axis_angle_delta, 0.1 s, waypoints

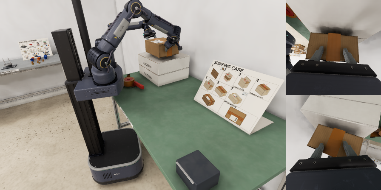R 576 105 314, 8 80 -60, -88 -23 -42, 66. L 502 393 315, 19 -74 -64, 97 26 -1, 66. Base. Camera 192 -1168 621, 9 87 -48, 98 -15 -9

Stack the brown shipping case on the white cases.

right position: 2.0 7.6 0.4; rotation: 0.63 0.15 0.76 2.4; gripper: 6.6
left position: 2.1 5.7 0.2; rotation: -0.53 -0.29 0.80 0.9; gripper: 6.6
base: 0.0 0.0 0.0
